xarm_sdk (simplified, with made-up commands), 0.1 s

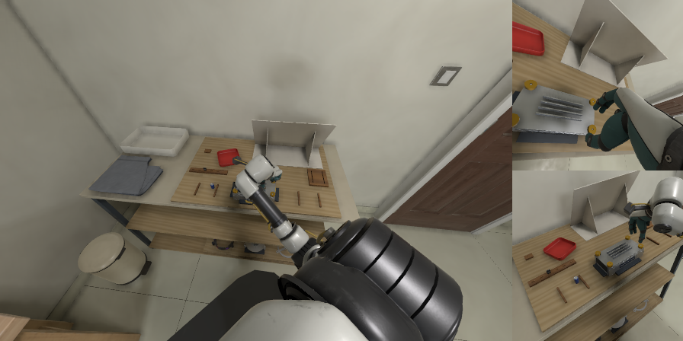R 402 -395 144, 1 0 -100, 41 -91 0, 49, tips 15 15 124, 24 78 125, 6 80 125, -10 40 66, -21 39 59. Base. Head -39 45. Camera 57 -55 719, 54 -44 -72, -63 -78 0
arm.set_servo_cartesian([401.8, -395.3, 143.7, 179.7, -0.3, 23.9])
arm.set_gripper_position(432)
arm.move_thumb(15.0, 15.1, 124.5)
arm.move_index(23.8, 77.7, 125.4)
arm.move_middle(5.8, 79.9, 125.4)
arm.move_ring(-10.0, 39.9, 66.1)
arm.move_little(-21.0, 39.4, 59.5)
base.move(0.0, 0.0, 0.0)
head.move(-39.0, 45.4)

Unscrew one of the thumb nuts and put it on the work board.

arm.set_servo_cartesian([386.4, -391.6, 143.3, 179.5, 0.1, 16.4])
arm.set_gripper_position(391)
arm.move_thumb(15.0, 17.0, 124.5)
arm.move_index(23.7, 74.7, 125.4)
arm.move_middle(5.8, 74.9, 125.4)
arm.move_ring(-10.0, 40.0, 65.8)
arm.move_little(-20.8, 39.3, 59.4)
base.move(0.0, -0.1, 0.0)
